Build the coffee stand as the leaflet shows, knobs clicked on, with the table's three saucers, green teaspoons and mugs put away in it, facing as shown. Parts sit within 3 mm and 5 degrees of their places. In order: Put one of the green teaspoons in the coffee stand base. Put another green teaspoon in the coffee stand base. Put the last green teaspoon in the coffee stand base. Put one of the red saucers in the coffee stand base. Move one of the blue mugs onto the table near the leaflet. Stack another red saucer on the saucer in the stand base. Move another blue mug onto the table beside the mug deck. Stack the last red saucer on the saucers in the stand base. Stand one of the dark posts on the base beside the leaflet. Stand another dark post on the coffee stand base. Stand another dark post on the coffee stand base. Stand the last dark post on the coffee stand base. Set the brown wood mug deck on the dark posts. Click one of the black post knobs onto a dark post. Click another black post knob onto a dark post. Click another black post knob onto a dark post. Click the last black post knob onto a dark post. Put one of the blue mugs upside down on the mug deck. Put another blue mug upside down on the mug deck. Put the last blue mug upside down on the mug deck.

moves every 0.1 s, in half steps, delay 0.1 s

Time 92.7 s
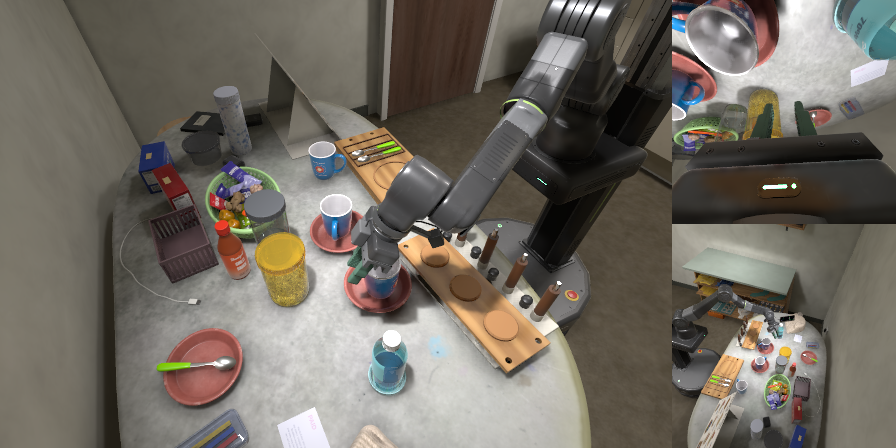C547 R502648352453588495506498400029e596559405

R494492478
hold
hold
R502498502
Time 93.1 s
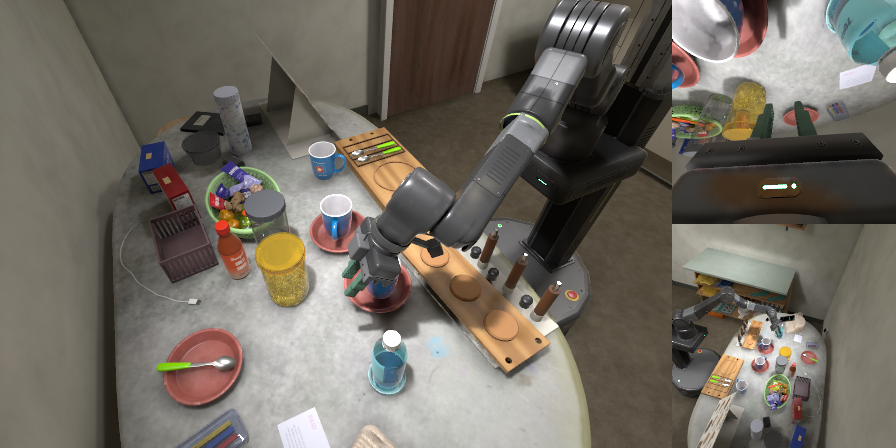C547 R501647348452588495510500400029e596561404

hold
hold
R500498504
hold
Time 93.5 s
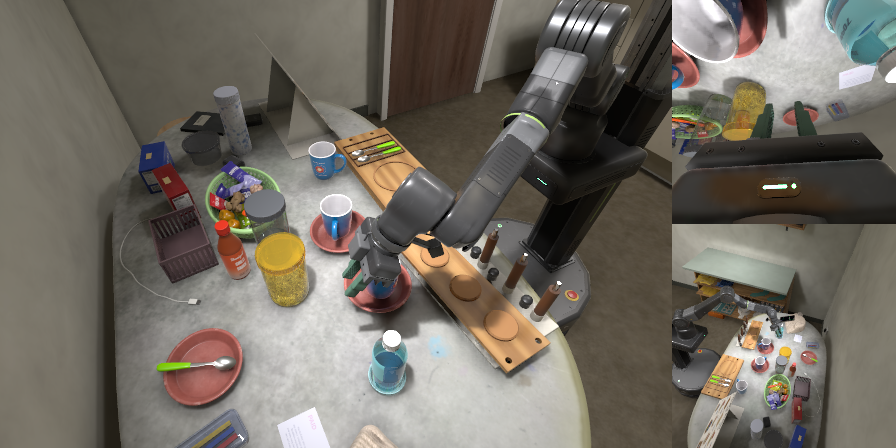C547 R501647348452588495510500400029e596561404

hold
hold
R500492504
R500480504e498484500
R502464502e498468498
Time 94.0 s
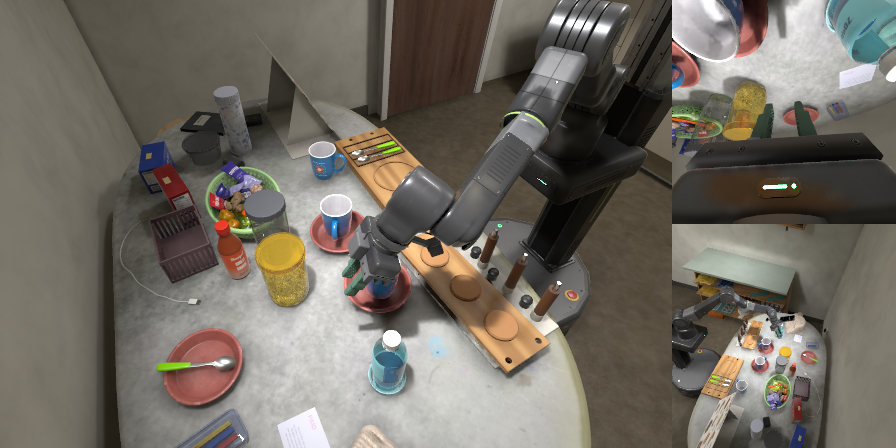C547 R501645348452588495510500400029e596559404

R502452502e500460498
R502448502e500460500
R500452502e500462500
R500460502e498464498
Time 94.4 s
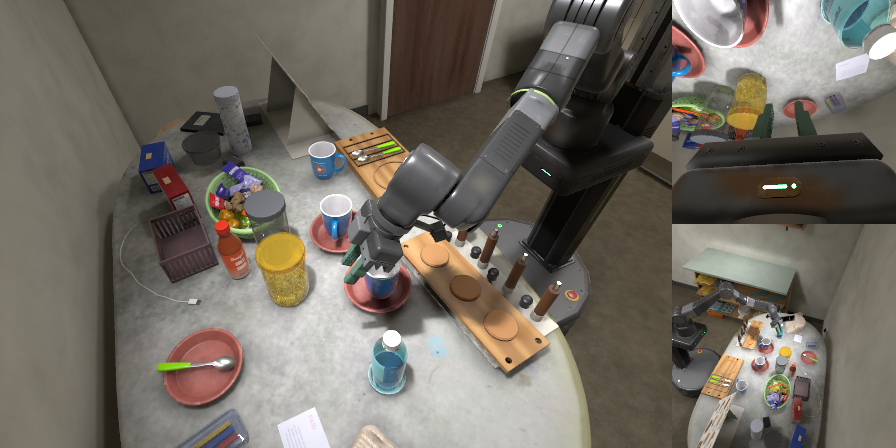C547 R501635348452588495510500400029e596550404

R500468504e496466496
R502480504e496476496
hold
hold
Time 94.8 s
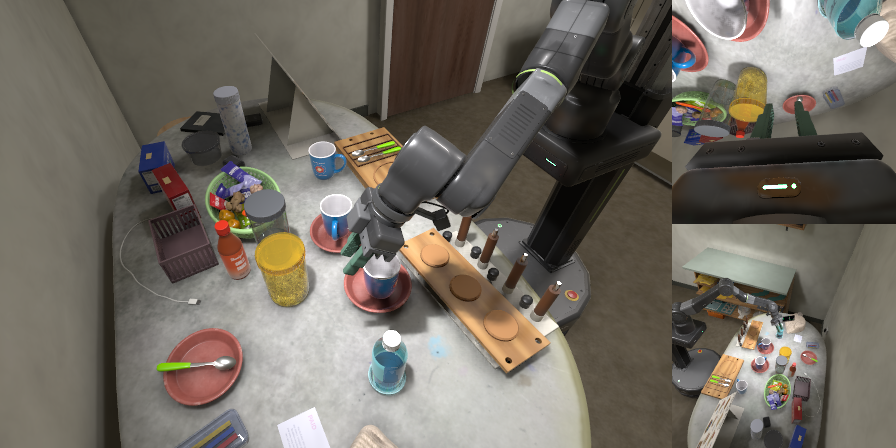C547 R501631348452588495510500400029e596544404

R500496502
hold
hold
B503499500
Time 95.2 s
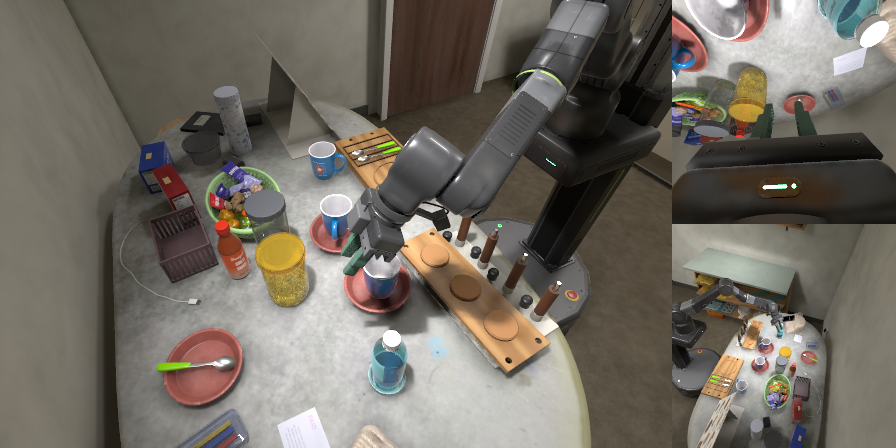C547 R501631348452588495510500400029e596545404

B510498500
B520497500
B531496500
B540494501
